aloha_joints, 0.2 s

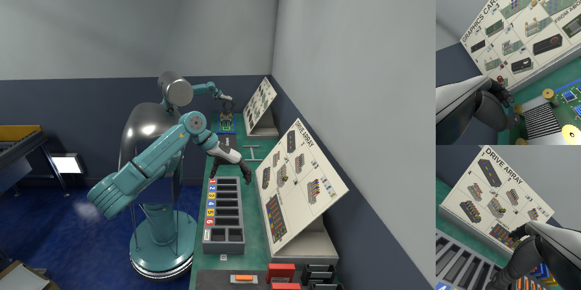R joints 85 119 -21 134 106 -89 47, 339 -420 241, 0 0 -100, 94 -35 0, 96, tips 15 -12 123, 21 106 124, 4 106 125. L joints 131 94 -107 98 79 -53 14, 546 550 79, 14 2 -99, -98 -11 -14, 27, tips 16 -26 124, 24 -68 126, 6 -67 125. Torso joints 134. Base. Camera 221 -966 701, 13 85 -52, 99 -17 -3
[2.293, 1.641, -1.865, 1.718, 1.386, -0.925, 0.240, 0.28, 0.016, -0.026, 0.124, 0.024, -0.068, 0.126, 0.006, -0.067, 0.125, 1.475, 2.071, -0.372, 2.338, 1.850, -1.547, 0.812, 1.00, 0.015, -0.012, 0.123, 0.021, 0.106, 0.124, 0.004, 0.106, 0.125, 0.134, 0.000, 0.000, 0.000]

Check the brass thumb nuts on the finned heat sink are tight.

[2.260, 1.606, -1.872, 1.759, 1.210, -0.944, 0.519, 0.28, 0.016, -0.026, 0.125, 0.024, -0.068, 0.126, 0.006, -0.067, 0.125, 1.476, 2.071, -0.371, 2.339, 1.851, -1.547, 0.812, 1.00, 0.015, -0.012, 0.123, 0.021, 0.106, 0.124, 0.004, 0.106, 0.125, 0.134, 0.000, 0.000, 0.000]
